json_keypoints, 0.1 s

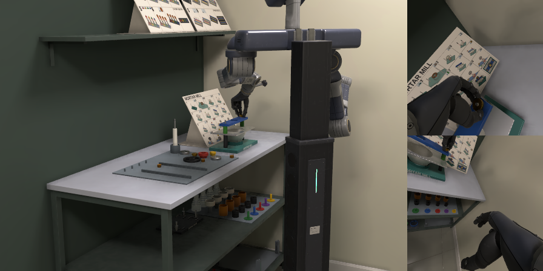R 355 -399 151, 0 0 -100, 100 0 0, 84, tips 15 -3 124, 23 96 125, 7 96 125, -10 40 66, -22 39 60. L 673 -80 162, 0 0 -100, -98 -19 0, 22, tips 14 -25 124, 24 -62 125, 6 -61 125, -10 -41 65, -21 -39 59. Base. Camera -1967 1197 644, 91 -36 -20, -37 -93 -1
{"right": {"points": [354.7, -398.8, 271.2, 302.7, -398.6, 151.2, 406.6, -398.9, 151.2], "thumb": [15.3, -2.5, 124.2], "index": [23.4, 96.5, 125.3], "middle": [6.6, 96.3, 125.2], "ring": [-10.0, 40.4, 65.6], "little": [-21.6, 38.7, 59.7]}, "left": {"points": [673.4, -80.5, 281.8, 652.9, -84.5, 161.9, 693.7, -76.4, 161.8], "thumb": [14.4, -25.1, 124.3], "index": [24.3, -61.9, 125.4], "middle": [6.1, -61.5, 124.6], "ring": [-9.6, -40.7, 65.1], "little": [-21.0, -39.0, 58.8]}, "base": [0.0, 0.0, 0.000]}

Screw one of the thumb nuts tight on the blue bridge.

{"right": {"points": [354.4, -398.6, 271.3, 302.4, -398.7, 151.3, 406.5, -398.9, 151.3], "thumb": [15.1, -3.1, 124.3], "index": [23.4, 97.1, 125.3], "middle": [6.5, 96.1, 125.3], "ring": [-10.1, 40.4, 65.6], "little": [-21.3, 38.6, 59.8]}, "left": {"points": [674.2, -80.6, 282.0, 661.3, -82.6, 162.0, 686.7, -78.1, 162.0], "thumb": [18.4, -58.1, 112.3], "index": [21.3, -47.9, 119.4], "middle": [5.1, -49.5, 118.6], "ring": [-9.6, -40.7, 62.1], "little": [-20.0, -39.0, 55.8]}, "base": [0.2, 0.1, 0.000]}
